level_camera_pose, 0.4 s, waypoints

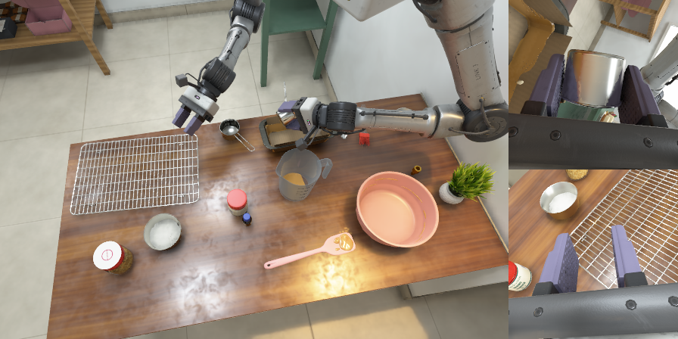R -203 702 494, -57 37 -73, -78 3 63, 36. L 97 735 555, -74 52 42, -41 -85 33, 54. Base. Camera 896, -1 89 45, 100 1 0
R449675373443537427422503563036 L524684389426552542459415533054 B500500500

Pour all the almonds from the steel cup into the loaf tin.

L526684390416539537478412542044
